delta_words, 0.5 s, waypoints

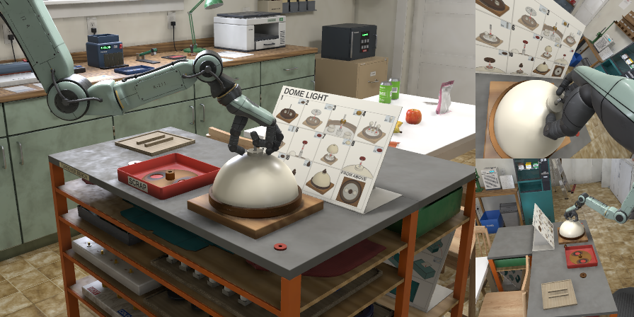R 41 450 1391, -3 100 -1, 100 3 8, 33, tips 21 20 133, 21 92 135, 8 53 90, -13 48 80. Base. Camera 606, 0 31 95, 100 1 0

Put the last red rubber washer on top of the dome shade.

R right 10 up 29 near 46 cw 2 close 8t501505496i502494496m500500500r500500500 B500500500
